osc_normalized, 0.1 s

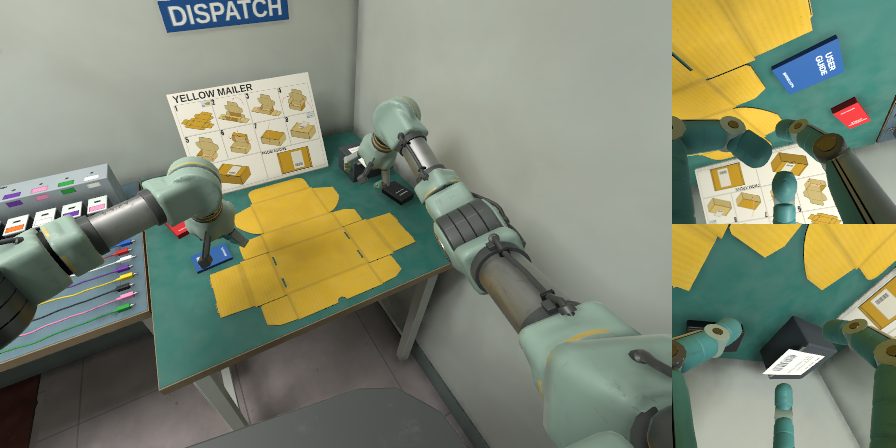R 765 -326 936, 53 -1 -85, 82 28 50, 76, tips 0 -48 147, 39 22 147, -39 22 147. L 666 67 912, 47 2 -88, -26 96 -11, 10, tips 0 0 147, 17 -9 108, -17 -9 108. Base. Head -18 44. Camera 106 -26 1431, 68 -22 -70, -31 -95 0

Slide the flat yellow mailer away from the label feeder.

[0.000, 0.001, -0.029, 0.000, 0.000, 0.000, 0.14, 0.000, 0.041, -0.008, -0.066, -0.032, -0.014, 0.067, -0.032, -0.014, 0.001, -0.004, -0.029, 0.000, 0.000, 0.000, 0.86, 0.000, 0.000, 0.000, 0.000, 0.000, 0.000, 0.000, 0.000, 0.000, 0.000, 0.000, 0.000, 0.000, 0.000]
